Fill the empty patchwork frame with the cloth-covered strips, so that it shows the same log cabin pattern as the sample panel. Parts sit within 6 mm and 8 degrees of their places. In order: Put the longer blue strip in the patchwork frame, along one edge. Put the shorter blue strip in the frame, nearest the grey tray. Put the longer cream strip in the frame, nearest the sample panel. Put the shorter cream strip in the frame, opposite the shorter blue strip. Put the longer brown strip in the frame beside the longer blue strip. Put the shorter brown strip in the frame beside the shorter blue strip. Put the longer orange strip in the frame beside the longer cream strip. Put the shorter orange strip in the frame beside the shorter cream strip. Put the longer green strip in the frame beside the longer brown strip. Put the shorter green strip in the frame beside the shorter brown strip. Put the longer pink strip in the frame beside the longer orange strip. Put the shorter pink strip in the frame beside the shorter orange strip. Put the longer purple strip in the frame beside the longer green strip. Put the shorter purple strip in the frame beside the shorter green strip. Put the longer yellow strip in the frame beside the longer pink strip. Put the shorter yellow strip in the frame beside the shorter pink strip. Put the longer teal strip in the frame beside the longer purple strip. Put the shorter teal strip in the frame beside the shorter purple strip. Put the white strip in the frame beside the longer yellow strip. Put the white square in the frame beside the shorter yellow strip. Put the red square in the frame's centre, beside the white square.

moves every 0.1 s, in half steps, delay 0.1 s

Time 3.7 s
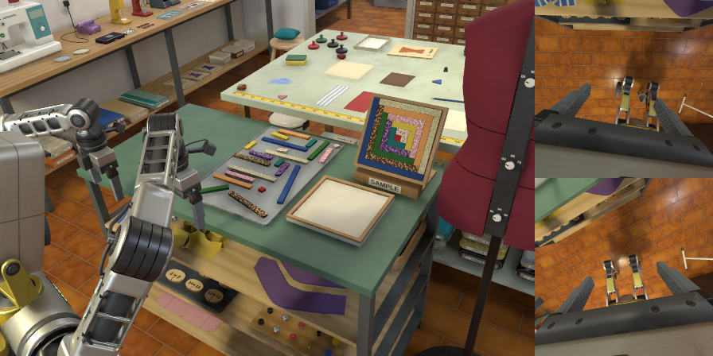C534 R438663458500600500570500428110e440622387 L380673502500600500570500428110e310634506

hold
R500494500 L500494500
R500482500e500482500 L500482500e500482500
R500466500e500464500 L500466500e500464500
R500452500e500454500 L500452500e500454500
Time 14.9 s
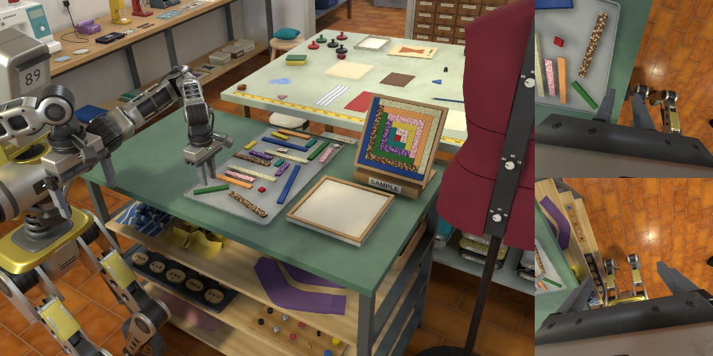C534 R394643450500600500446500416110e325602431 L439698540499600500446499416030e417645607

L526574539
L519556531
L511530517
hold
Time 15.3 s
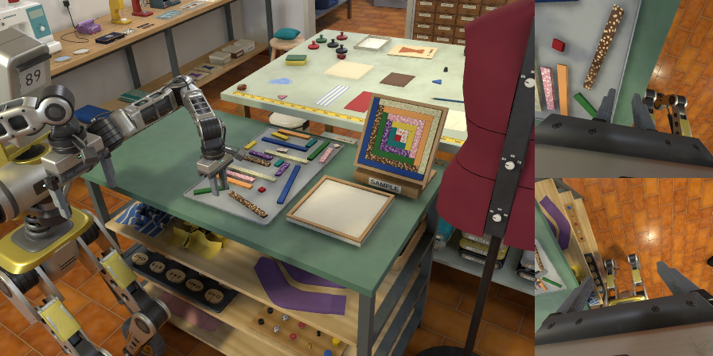C534 R394643450500600500446500416110e325602431 L444713548499600500446499416030e415656613

hold
hold
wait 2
L492544506500500500484
L486584509
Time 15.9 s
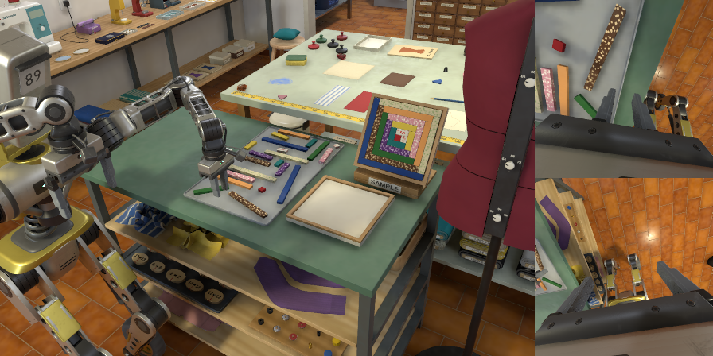C534 R394643450500600500446500416110e325602431 L444713548500600500446500416030e414656613

L490586510
L496562504
L500536500e504514500
L500516500
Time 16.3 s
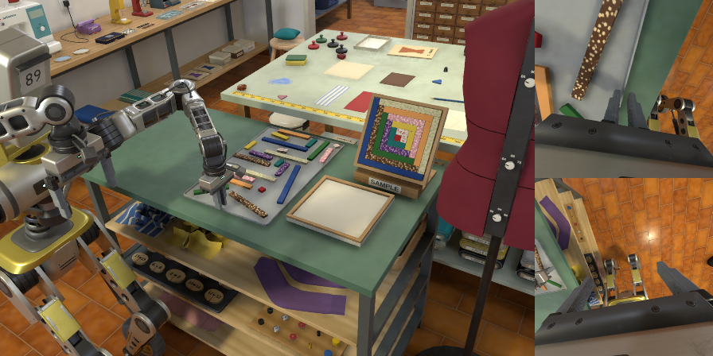C534 R394643450500600500447500416110e325602431 L442729549500600500446500416014e414660614

hold
hold
hold
L500500500500500500486
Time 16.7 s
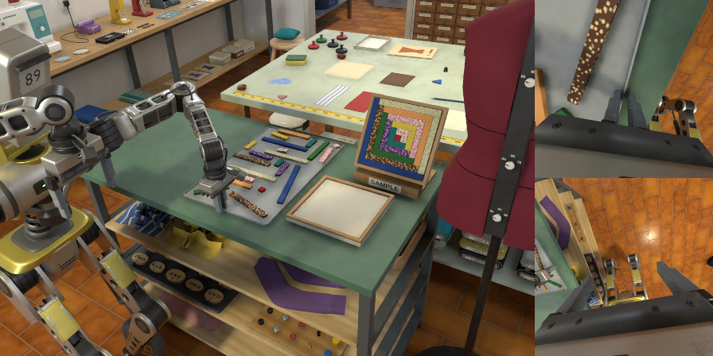C534 R394643450500600500446500416110e325602431 L442731549500600500446500416014e414661614

hold
hold
hold
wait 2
L494500490
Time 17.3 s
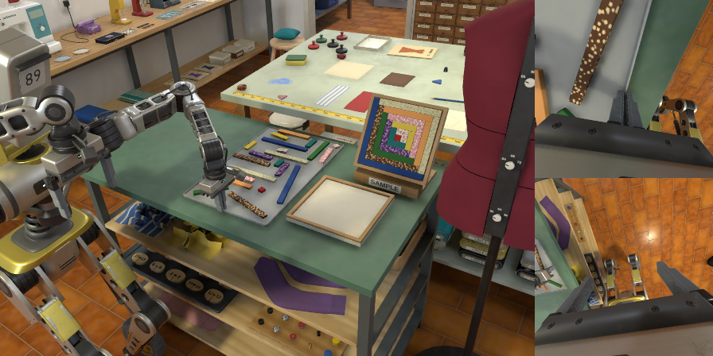C534 R394643450500600500446500416110e325602431 L442731549500600500446500416004e414661614

L489500481
L481500473
L479500471
L479500469
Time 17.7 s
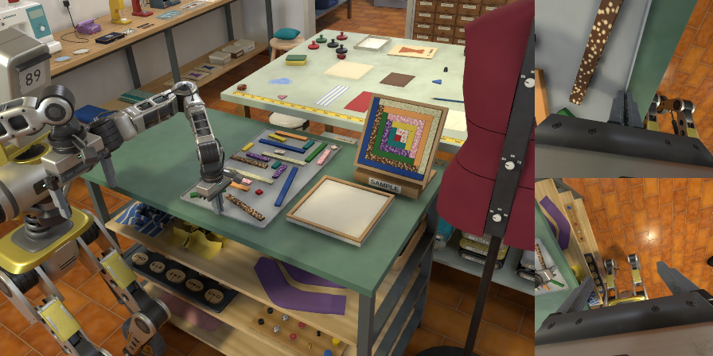C534 R394643450500600500446500416110e325602431 L440731545500600500446500416004e416660612

L483500473500500500510
L489500481
hold
hold
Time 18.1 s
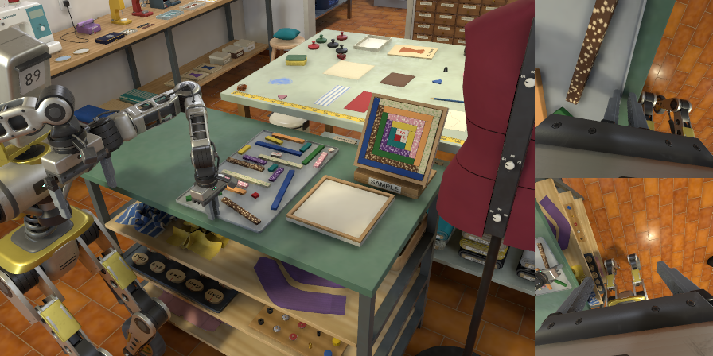C534 R394643450500600500446500416110e325602431 L437731541500600500446501416014e419659608

hold
hold
L500484500500500500515
L500466502500502500500
L504452508500506500500
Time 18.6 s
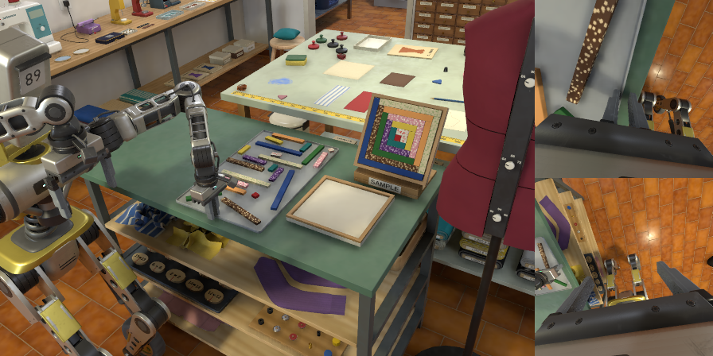C534 R394643450500600500446500416110e325602431 L437730541500600500446500416029e419659608

L507446516500510500500
L513442529500516500500
L518444541500524500500
L522464551500530500500
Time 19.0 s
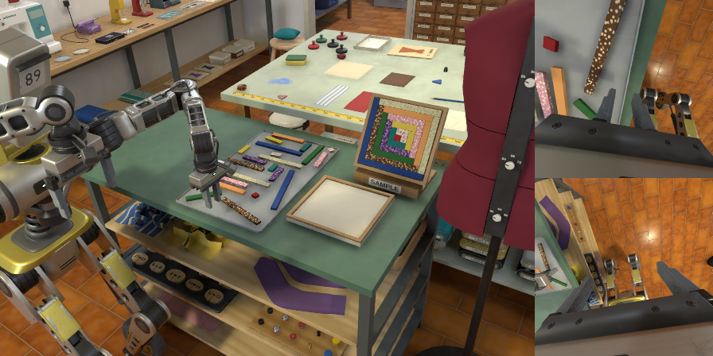C534 R394643450500600500446500416110e325602431 L438719544500600500440500420029e415659612

L525488557500536500500
L527500559502538500500
L527500561502536500500
L525500561500536500500
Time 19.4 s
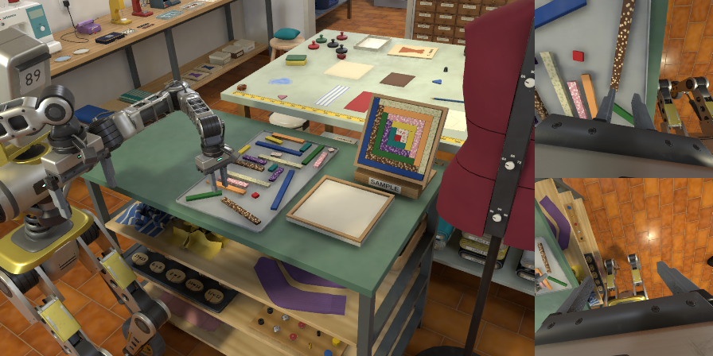C534 R394643450500600500446500416110e325602431 L443714556500600500422500437029e408662619

L525502561500536500500
L527502559502538500500
L527500559502538500500
L527500559500536500500
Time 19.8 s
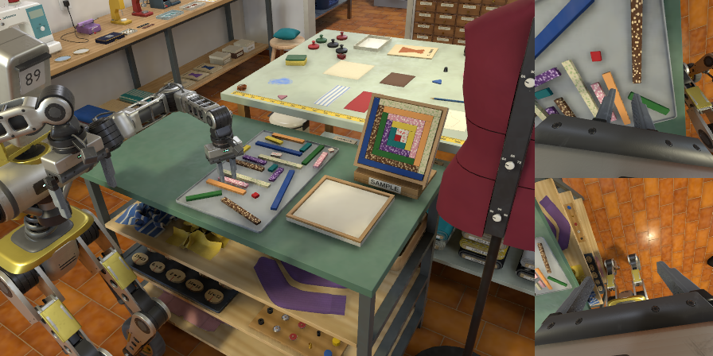C534 R394643450500600500446500416110e325602431 L449714569500600500408500460029e402666623

L527500559500536500500
L527500559500538498500e482518507
L525500559500538498500
L525500559500536500500
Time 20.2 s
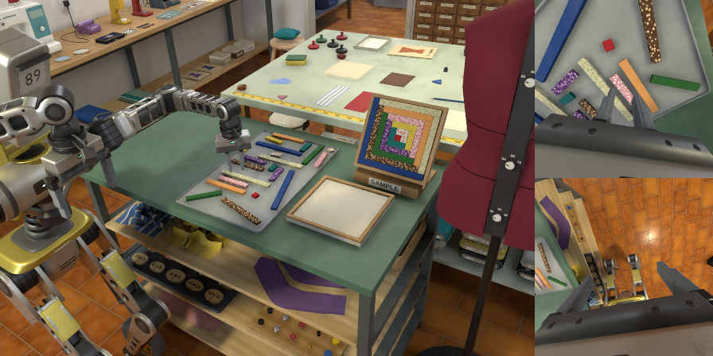C534 R394643450500600500446500416110e325602431 L455714582500600500401500486029e398668626

L525500561502536500500
L527500561502538500500
L525500557502536500500
L522500547500530498500
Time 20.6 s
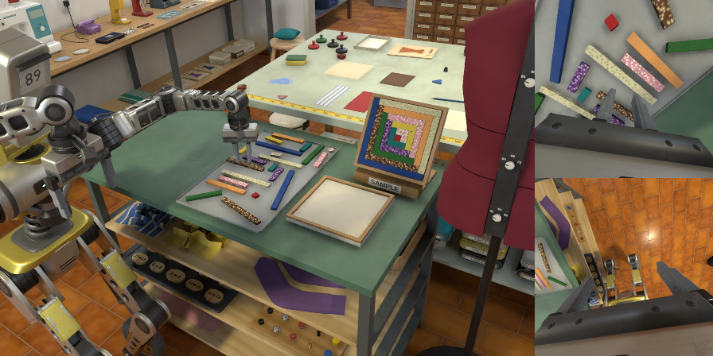C534 R394643450500600500446500416110e325602431 L460714595500600500401500514029e396670626

L516500537500522498500
L509500520500512500500
L504500506
hold
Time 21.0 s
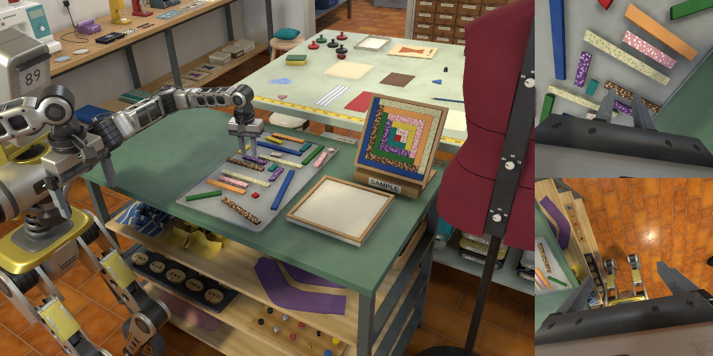C534 R394643450500600500446500416110e325602431 L463714602500600499405500530029e396669627

hold
B504500500
B515500498
B531500497
B545500495
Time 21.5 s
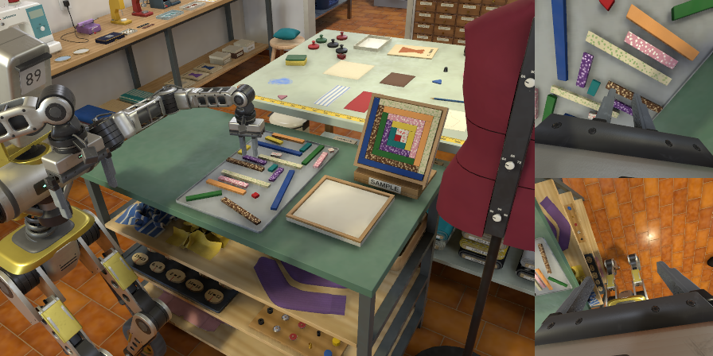C534 R395643449500600500446500416110e327602430 L465714601500600499405500530029e399669625

B554500495
B557500494
B554500495
B544499496
